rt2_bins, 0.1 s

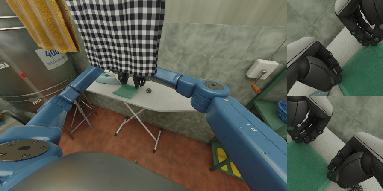R 810 378 935, 0 11 -99, 96 27 3, 1, tips 22 49 177, 30 70 178, 6 71 178, -18 70 173, -39 72 155. L 818 518 933, 1 0 -100, -94 34 -1, 0, tips 22 -53 176, 30 -77 177, 6 -71 178, -18 -70 172, -39 -73 155. Camera 138 37 1465, 70 28 -66, 37 -93 0

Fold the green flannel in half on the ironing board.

0 124 129 133 129 127 126 255 128 128 128 128 128 128 128 128 128 128 128 128 128 128 128 123 128 133 124 127 130 255 128 128 128 128 128 128 128 128 128 128 128 128 128 128 128
